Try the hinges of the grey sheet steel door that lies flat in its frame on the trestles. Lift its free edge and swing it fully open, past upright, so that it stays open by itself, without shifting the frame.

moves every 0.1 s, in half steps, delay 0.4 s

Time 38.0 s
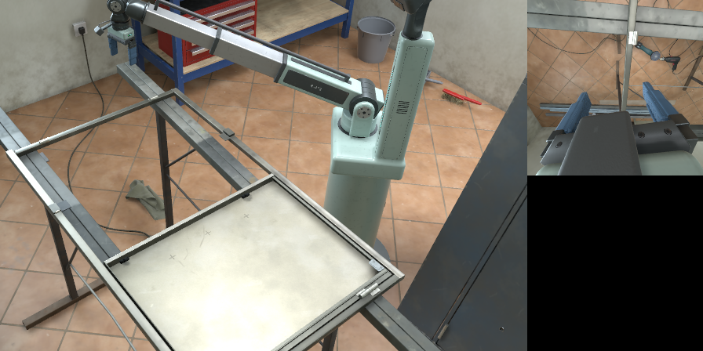C543 R380810740498600498578500438094e405761740

hold
R501502494500498500500
R505502487500492500500
R509504475498486502500
R513506466497482503500
R516508456497478503500
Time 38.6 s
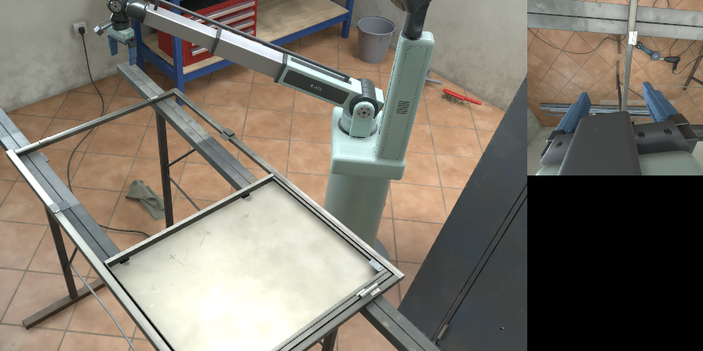C543 R380810740498600498578500438094e405761740

R520508447495472503500
R523510440495468503500
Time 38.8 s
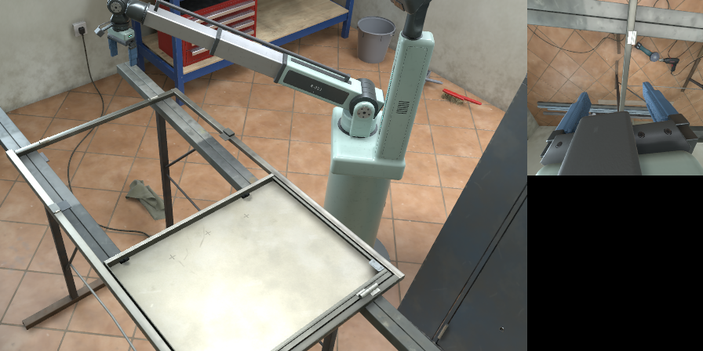C543 R381810738498600497581500441094e406761739

R528512435495464503500
R531512433495464505500
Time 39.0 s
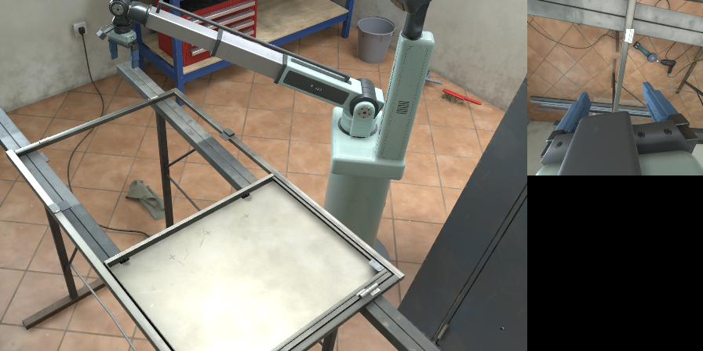C543 R383811733496600496586501449094e409763735

R531512431495462505500
R531512433495462505500
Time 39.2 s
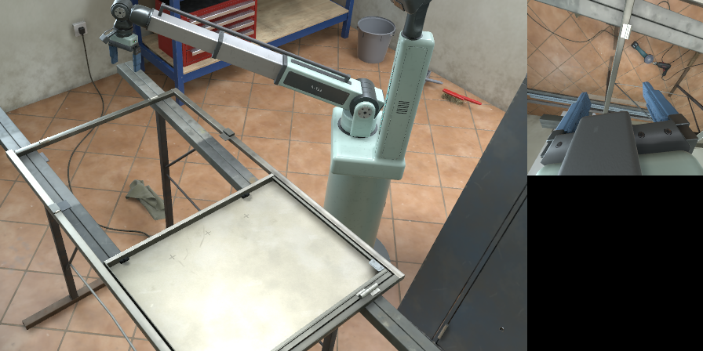C543 R386812727496600493591501459094e411764730

R533512433495464505500
R535512434494464507500
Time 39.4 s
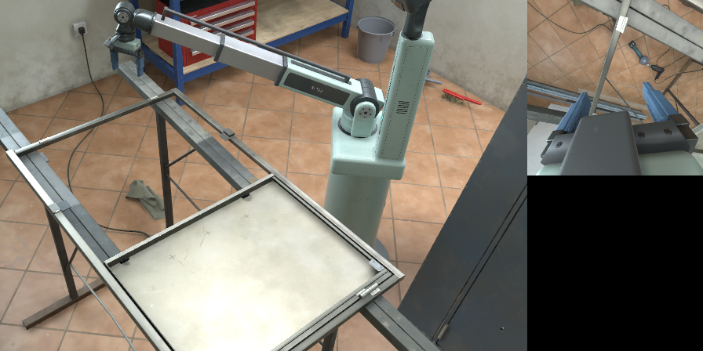C543 R388814721496600492595501469094e413764728

R537512434494462507500
R536512436494462507500
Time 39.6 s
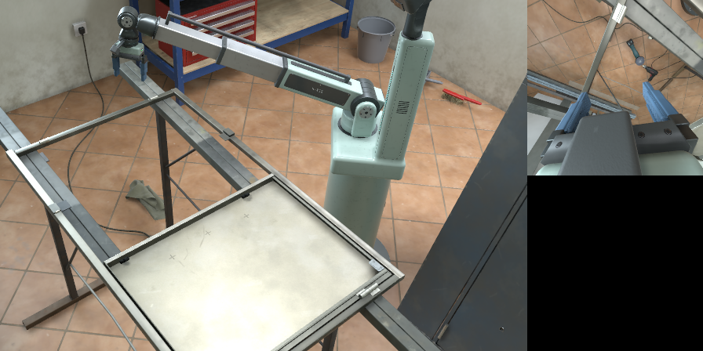C543 R391815714495599489598503482094e417766722

R538510437494462507500
R538510437494464507500
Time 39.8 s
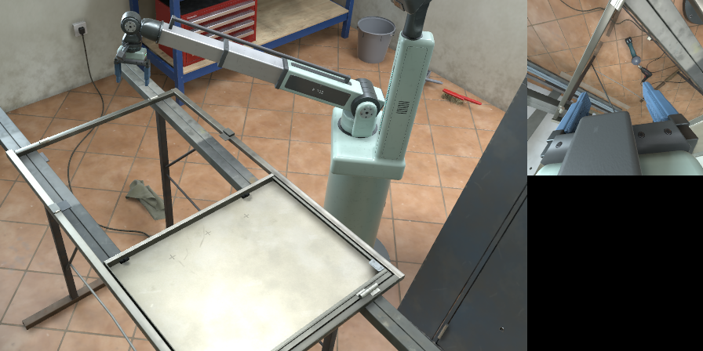C543 R396816705494599486600506499094e423768715

R540512437494464507500
R542512439494464507500
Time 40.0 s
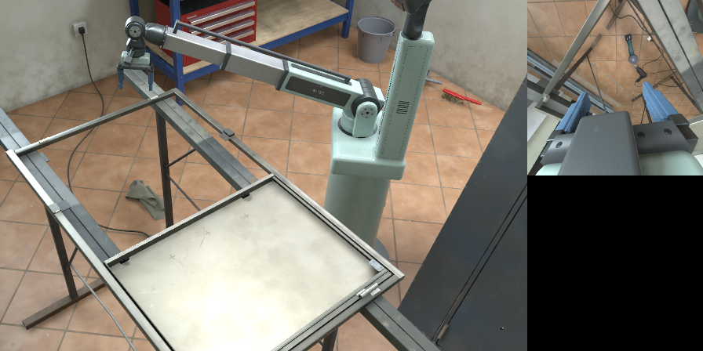C543 R399817700494599484599508510094e425769712

R544512440494462507500
R544512440494462507500
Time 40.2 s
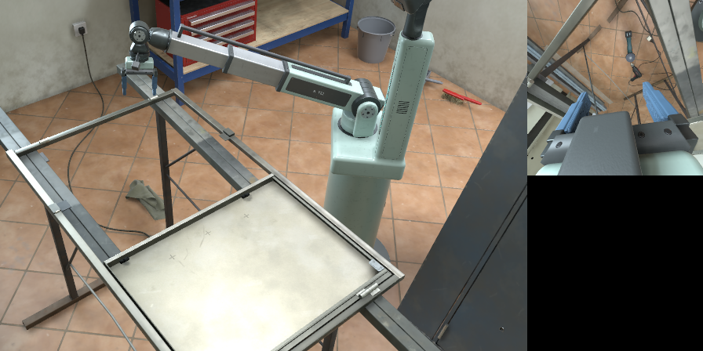C543 R403818693494598481597511524094e429770708

R543512442494464509500
R545510444494464509500
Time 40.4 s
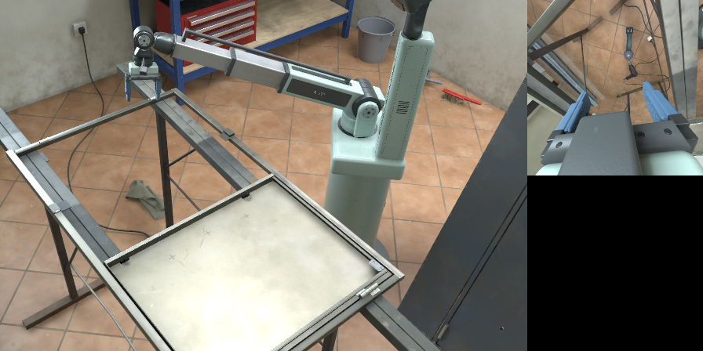C543 R407820686494597479592514536094e433772703

R548510441494464509500
R547512443494464509500
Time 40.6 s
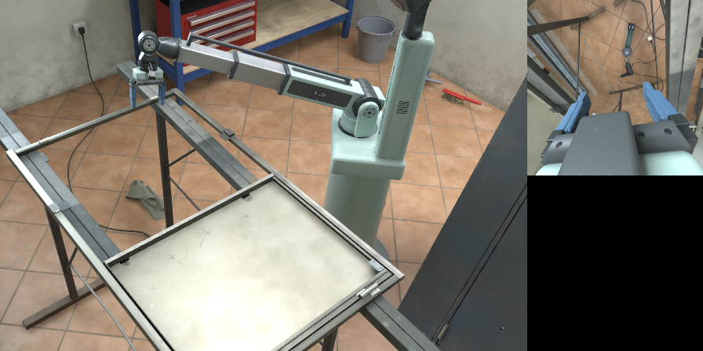C543 R412821680494597476586517549094e438773699

R549512445494464509500
R550512447494464511500
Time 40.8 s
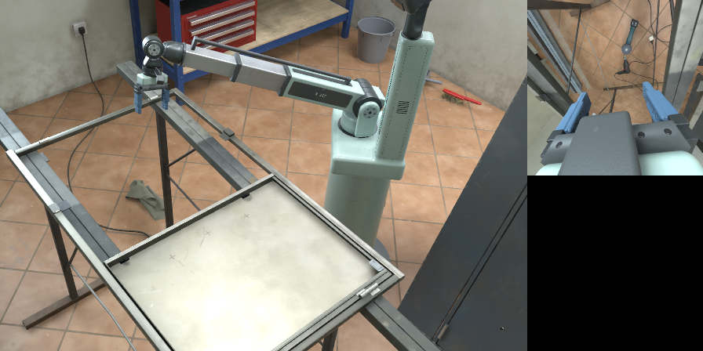C543 R417822674494596473578521559094e442775695

R550512447494464511500
R552512448494464511500
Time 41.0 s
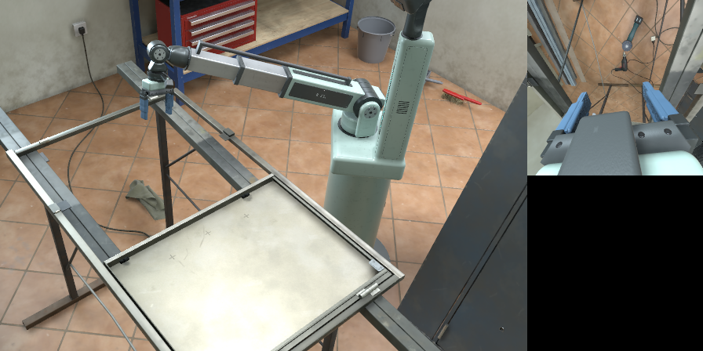C543 R422823667495595470568525569094e446776691

R552510448494464511500
R554510450494464511500
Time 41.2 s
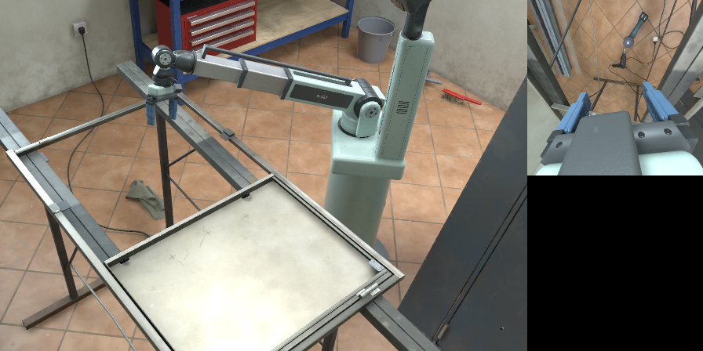C543 R428825660496594467554530578094e454779685

R556512451492464510500
R556514451492464510500
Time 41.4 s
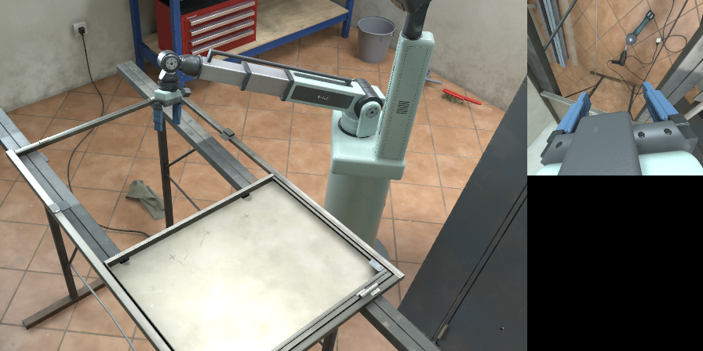C543 R432826656496594465545533583094e456780684

R555512453493464513500
R559512453493466513500
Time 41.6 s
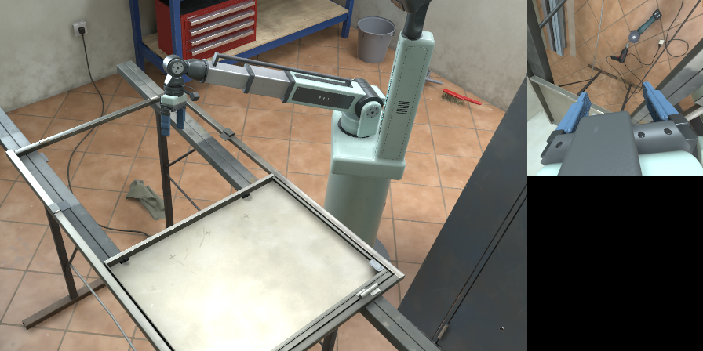C543 R440828649497592462529537588094e464783679

R561514456491466512500
R561514456491464512500
